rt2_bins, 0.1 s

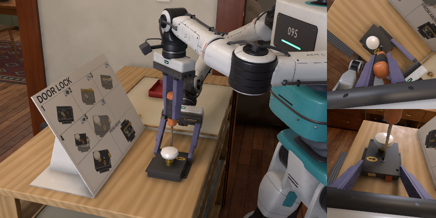R 441 -69 24, 37 73 -57, 89 -45 0, 95. L 454 -48 172, 0 0 -100, 42 -91 0, 29. Base. Camera 673 896 610, -18 -90 -40, -98 19 2

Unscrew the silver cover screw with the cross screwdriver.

0 128 128 128 128 128 128 86 128 128 128 128 128 173 252 128 128 128
